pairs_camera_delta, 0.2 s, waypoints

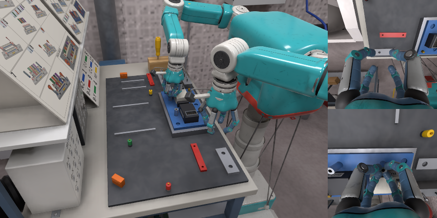R 32 -64 1021, -10 79 61, 55 -47 69, 7, tips 0 -11 121, 14 0 122, 0 9 121, -8 0 121. L 150 46 673, -1 80 60, -82 -35 45, 44, tips 0 29 123, 28 0 123, 0 -28 123, -28 0 123. Base. Camera 636, 1 -80 -60

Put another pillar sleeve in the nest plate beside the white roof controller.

R: position x=+1 y=+1 z=+1 grip=-7 thumb thumb_x=+1 thumb_y=+14 thumb_z=-9 index index_x=-21 index_y=-2 index_z=-15 middle middle_x=+2 middle_y=-15 middle_z=-9 ring ring_x=+11 ring_y=-2 ring_z=-7 | L: position x=+0 y=+0 z=+0 grip=+1 thumb thumb_x=+0 thumb_y=+0 thumb_z=+1 index index_x=+0 index_y=+0 index_z=+0 middle middle_x=+0 middle_y=+0 middle_z=+0 ring ring_x=+0 ring_y=+0 ring_z=+0
